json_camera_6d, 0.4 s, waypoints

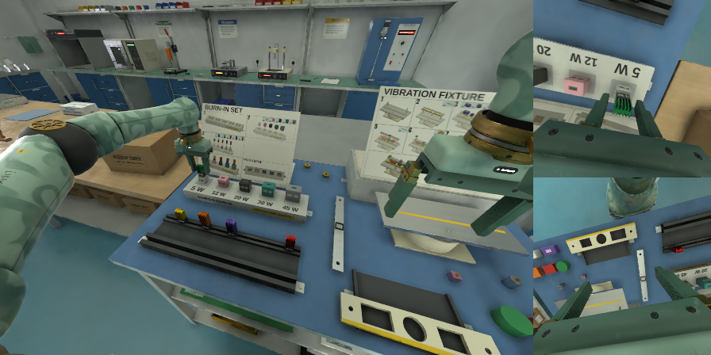R 257 60 272, 0 78 63, -96 -18 22, 110. L -246 -31 664, 0 77 64, -96 -17 20, 45. Base. Camera 457, 0 -78 -63
{"right": {"position": [0.257, 0.060, 0.272], "rotation": [-0.279, 0.606, -0.745, -0.960, -0.176, 0.216], "gripper": 0.110}, "left": {"position": [-0.246, -0.031, 0.664], "rotation": [-0.268, 0.611, -0.745, -0.963, -0.173, 0.205], "gripper": 0.045}, "base": [0.000, 0.000, 0.000]}

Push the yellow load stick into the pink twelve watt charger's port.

{"right": {"position": [0.257, 0.060, 0.273], "rotation": [-0.279, 0.606, -0.745, -0.960, -0.176, 0.217], "gripper": 0.110}, "left": {"position": [-0.251, -0.023, 0.638], "rotation": [-0.274, 0.608, -0.745, -0.962, -0.174, 0.211], "gripper": 0.045}, "base": [0.000, 0.000, 0.000]}
